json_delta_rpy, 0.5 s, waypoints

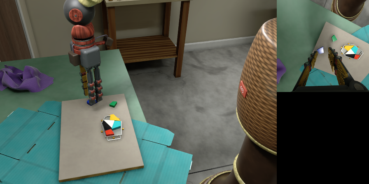R 697 7 63, 0 2 -100, -67 74 1, 42. Camera 516 671 584, 3 -79 -61, -100 -4 0

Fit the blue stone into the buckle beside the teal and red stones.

{"arm": {"position": {"x": 5.8, "y": -11.3, "z": -4.8}, "rotation": {"roll": -0.5, "pitch": -0.4, "yaw": 1.7}}}
